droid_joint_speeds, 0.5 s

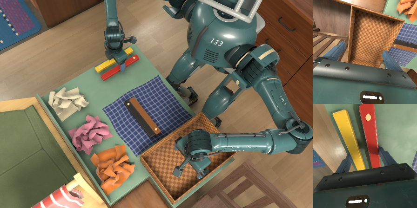R joints 96 61 -105 122 -93 80 -120, 379 -247 15, 0 0 -100, 0 100 0, 78. L joints 128 56 -114 93 110 -97 34, 460 328 205, 0 0 -100, 0 -100 0, 110. Torso joints 248. Base. Camera 734 437 1212, -28 -31 -91, -79 61 4

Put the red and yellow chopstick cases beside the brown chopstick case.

[0.00, 0.00, 0.00, -0.01, 0.01, -0.01, -0.01, 0.43, 0.00, 0.00, 0.00, 0.00, 0.00, 0.00, 0.00, 0.00, 0.000, 0.000, 0.000, 0.000]
